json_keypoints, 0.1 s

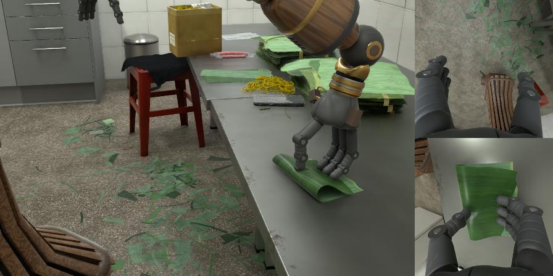R 304 -601 608, -27 18 -95, 79 -52 -32, 49, tips 0 -34 144, 23 32 146, 0 32 146, -23 32 146. L 579 237 786, 0 0 -100, 0 -100 0, 126, tips 0 76 145, 23 -74 147, 0 -74 147, -23 -74 147. Camera -471 -890 1010, 75 53 -39, 57 -82 -1
{"right": {"points": [335.9, -622.4, 721.2, 276.7, -582.6, 618.7, 330.7, -618.6, 596.5], "thumb": [0.0, -34.2, 144.4], "index": [23.0, 32.0, 146.2], "middle": [0.0, 32.1, 146.2], "ring": [-23.0, 32.1, 146.2]}, "left": {"points": [578.9, 236.7, 906.5, 578.9, 163.6, 786.5, 578.9, 309.7, 786.5], "thumb": [0.0, 75.8, 144.9], "index": [23.0, -74.1, 146.5], "middle": [0.0, -74.1, 146.5], "ring": [-23.0, -74.1, 146.5]}}

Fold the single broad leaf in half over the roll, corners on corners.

{"right": {"points": [335.3, -622.1, 719.9, 275.1, -582.2, 618.0, 330.1, -618.9, 595.1], "thumb": [0.0, -34.9, 144.5], "index": [23.0, 32.7, 146.2], "middle": [0.0, 32.9, 146.3], "ring": [-23.0, 33.2, 146.3]}, "left": {"points": [578.9, 236.8, 906.5, 578.8, 163.7, 786.5, 578.8, 309.8, 786.6]}}
